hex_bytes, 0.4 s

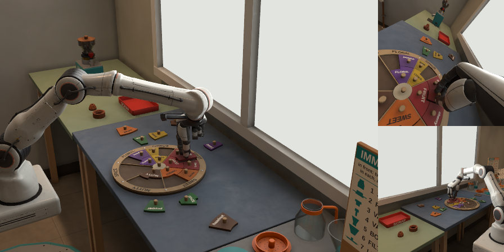R -24 867 1588, -1 100 0, -16 0 99, 3, tips 21 54 177, 34 79 178, 9 78 178, -14 60 82, -31 59 74. Base. Camera 1696, -1 43 90, 100 1 0

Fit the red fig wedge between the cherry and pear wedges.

7FB7F68668077EF814FFF800800800800800800800800800800800800800800800800800800
